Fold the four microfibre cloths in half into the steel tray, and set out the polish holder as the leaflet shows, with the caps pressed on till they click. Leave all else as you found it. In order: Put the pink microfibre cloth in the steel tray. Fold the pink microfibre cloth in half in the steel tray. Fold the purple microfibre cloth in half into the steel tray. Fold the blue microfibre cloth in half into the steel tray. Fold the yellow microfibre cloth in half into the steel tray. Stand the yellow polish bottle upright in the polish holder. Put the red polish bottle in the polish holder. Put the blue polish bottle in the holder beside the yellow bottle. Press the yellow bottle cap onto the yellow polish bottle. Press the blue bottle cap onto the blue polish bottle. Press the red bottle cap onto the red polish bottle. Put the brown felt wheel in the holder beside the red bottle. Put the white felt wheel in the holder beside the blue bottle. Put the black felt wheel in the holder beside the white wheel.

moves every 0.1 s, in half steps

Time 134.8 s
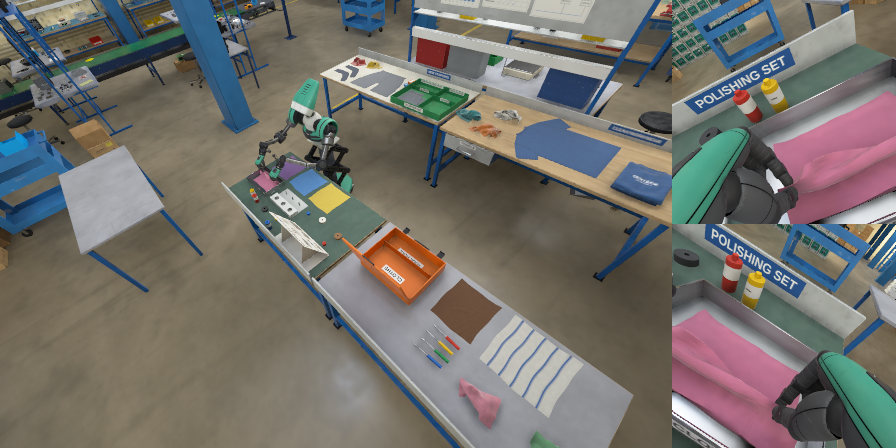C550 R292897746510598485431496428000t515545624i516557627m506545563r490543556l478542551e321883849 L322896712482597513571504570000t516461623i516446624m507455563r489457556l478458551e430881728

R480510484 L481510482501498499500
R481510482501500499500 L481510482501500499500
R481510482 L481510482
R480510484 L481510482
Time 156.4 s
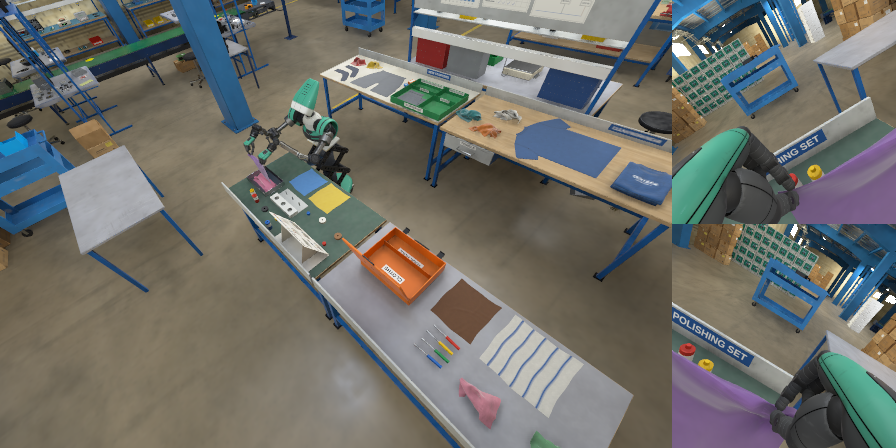C550 R281846740491594468431471434000t517539622i517554623m507545563r490543556l478542551e312863836 L313845704467594495574529561000t515465625i517450625m507455563r490457556l478458551e414859722

R465510470 L466512469501500499500
R475508477500500500500 L474508478
R484504485 L484506485
R493502493
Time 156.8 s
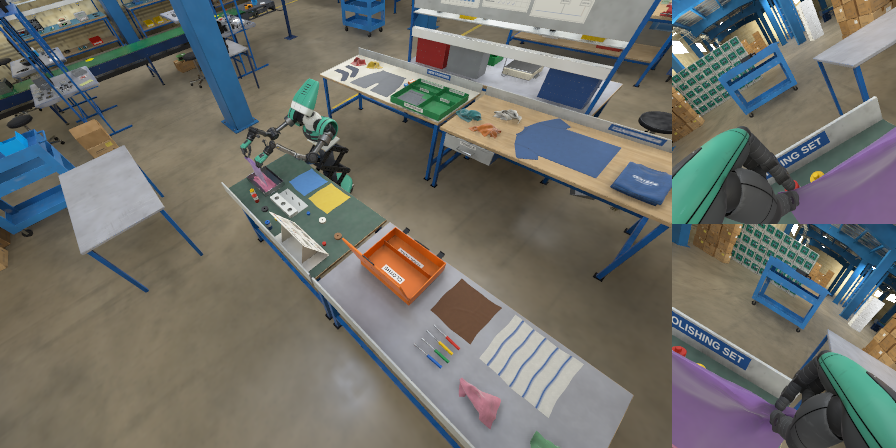C550 R275848735492595469431472433000t517539622i517554623m507545563r490543556l478542551e312861833 L308847699468595496574527561000t515465625i517450625m507455563r490457556l478458551e411857723

hold
hold
L500500500
hold
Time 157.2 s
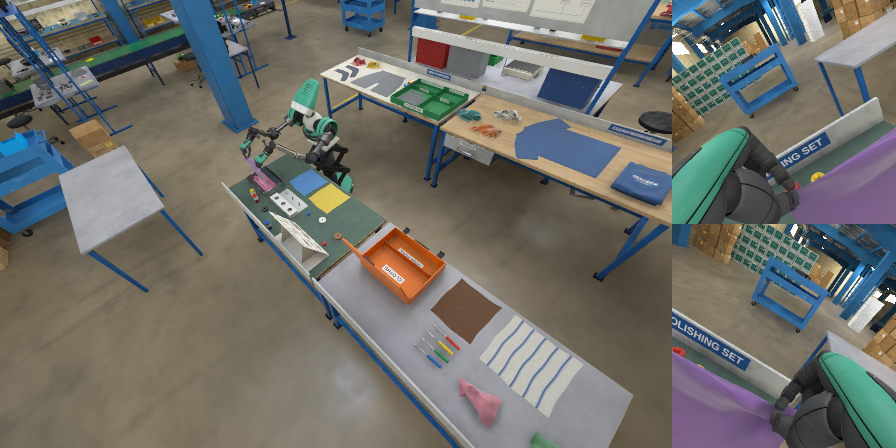C550 R275848735491594468431471434000t517539622i517554623m507545563r490543556l478542551e312861833 L307847698468595496574528561000t515465625i517450625m507455563r490457556l478458551e411857723

hold
hold
hold
hold
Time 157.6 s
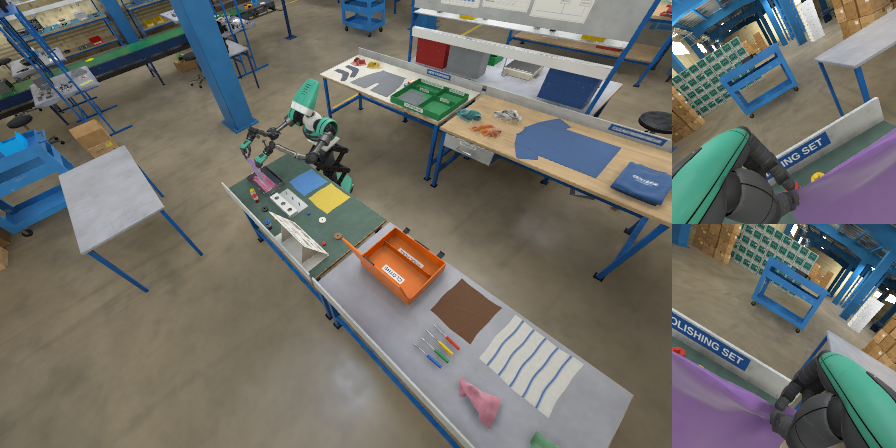C550 R275848735491594468431471434000t517539622i517554623m507545563r490543556l478542551e312861833 L307847698468595496574528561000t515465625i517450625m507455563r490457556l478458551e411857723

hold
hold
hold
hold
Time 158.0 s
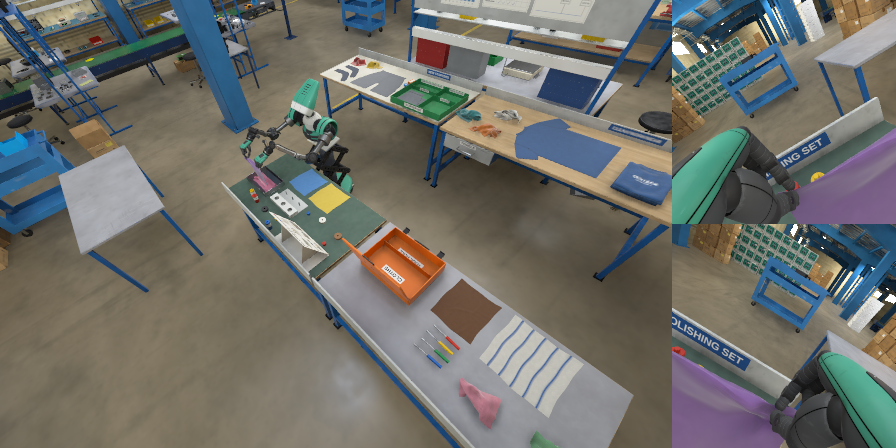C550 R275848735491594468431471434000t517539622i517554623m507545563r490543556l478542551e312861833 L307847698468595496574528561000t515465625i517450625m507455563r490457556l478458551e411857723

hold
hold
R497502497 L497500497
R493504493500500497500 L490504493
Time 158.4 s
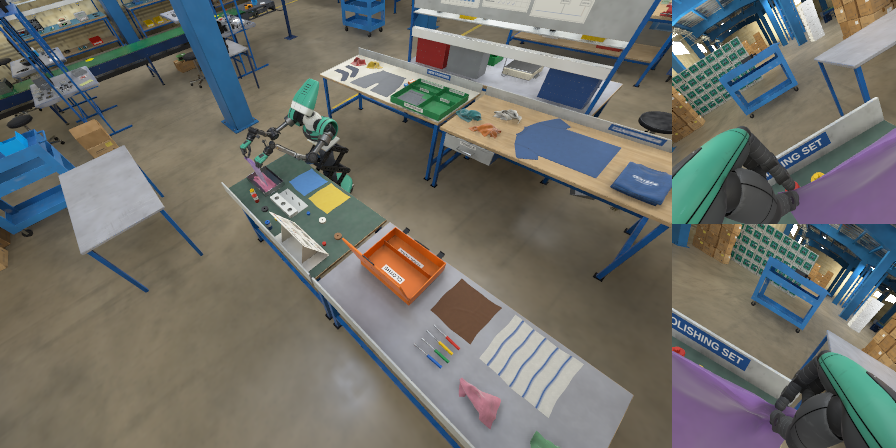C550 R275848735491594468431471434000t517539622i517554623m507545563r490543556l478542551e312861832 L307847698468595496574528561000t515465625i517450625m507455563r490457556l478458551e411857723

R487510488 L486510489
R481518485 L483518486
R485524486501502499500 L485524486503500500500
R491526492 L490528490
